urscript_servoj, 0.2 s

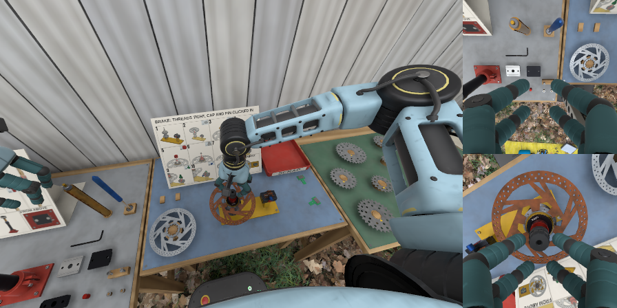R joints 106 32 -113 116 -85 71 -163, 387 -79 930, 0 -1 -100, 45 90 0, 29, tips 18 -24 131, 19 22 131, -19 16 129, -19 -14 129. L joints 148 82 -127 119 -73 105 -53, 369 352 1098, 0 0 -100, 0 -100 0, 24, tips 19 20 131, 19 -20 131, -19 -20 131, -19 20 131. Torso joints 703. Base. Camera 129 -15 1400, 64 -14 -76, -21 -98 0
servoj([1.8425, 0.5594, -1.9753, 2.0323, -1.4754, 1.2449, -2.8394]) # right
rq_move(188) # right
set_thumb([0.018, -0.024, 0.131]) # right
set_index([0.019, 0.022, 0.131]) # right
set_middle([-0.019, 0.016, 0.129]) # right
set_ring([-0.019, -0.014, 0.129]) # right
servoj([2.5917, 1.4295, -2.2175, 2.0785, -1.2791, 1.8288, -0.9280]) # left
rq_move(201) # left
set_thumb([0.019, 0.020, 0.131]) # left
set_index([0.019, -0.020, 0.131]) # left
set_middle([-0.019, -0.020, 0.131]) # left
set_ring([-0.019, 0.020, 0.131]) # left
set_torso([0.703])
set_base([0.000, 0.000, 0.0000])

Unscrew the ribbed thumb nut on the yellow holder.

servoj([1.8451, 0.5618, -1.9769, 2.0359, -1.4737, 1.2450, -2.7821]) # right
rq_move(185) # right
set_thumb([0.018, -0.023, 0.131]) # right
set_index([0.019, 0.023, 0.131]) # right
set_middle([-0.019, 0.021, 0.131]) # right
set_ring([-0.019, -0.021, 0.130]) # right
set_index([0.019, -0.020, 0.132]) # left
set_middle([-0.019, -0.020, 0.132]) # left
set_base([0.000, 0.000, -0.0002])
